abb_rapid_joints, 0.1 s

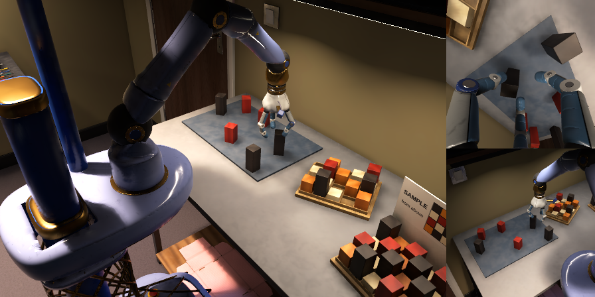R joints 11 38 13 96 -11 46 -109, 557 -21 126, 1 -1 -100, -43 90 -1, 56, tips 0 -35 146, 31 18 147, -32 18 147. Torso joints 567. Base. Camera -239 -808 817, 49 67 -57, 80 -60 -2
MoveAbsJ [11.5,38.0,12.7,95.9,-11.3,46.5,-109.2], vmax, fine, tool0;
g_MoveTo 55.8;
Set_thumb [0.0,-35.4,146.2];
Set_index [31.0,18.4,147.0];
Set_middle [-31.6,17.7,146.9];
Set_torso [566.7];
Set_base [0.0,0.0,0.0];

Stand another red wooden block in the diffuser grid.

MoveAbsJ [6.3,36.8,13.3,98.5,-11.2,45.7,-103.4], vmax, fine, tool0;
g_MoveTo 55.2;
Set_thumb [0.0,-35.6,146.3];
Set_index [30.8,18.4,147.0];
Set_middle [-31.5,17.6,147.0];
Set_base [0.0,0.2,0.0];
